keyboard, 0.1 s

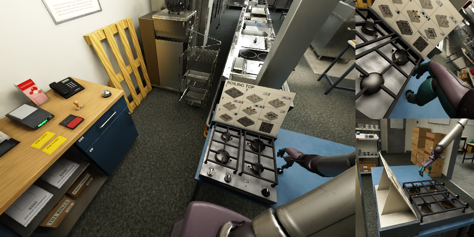R 576 721 327, 1 100 1, 23 -1 97, 50, tips 15 14 124, 24 79 126, 6 79 125, -10 40 66, -22 39 59. Base. Camera 887, 0 75 66, 100 0 0

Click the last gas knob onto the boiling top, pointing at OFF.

> d14 f12 w1 q4
